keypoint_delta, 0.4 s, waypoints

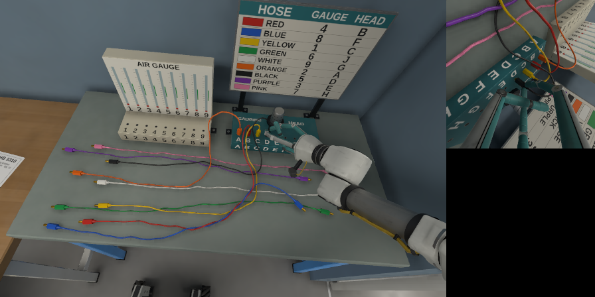R 204 621 459, -45 56 70, -30 -83 47, 45, tips 0 53 154, 7 14 201, -8 15 201. Base. Camera 692, 5 84 54, 100 -6 0

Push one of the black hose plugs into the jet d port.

R504517496497492503504513494t500500500i489490496m511490496 B500501500
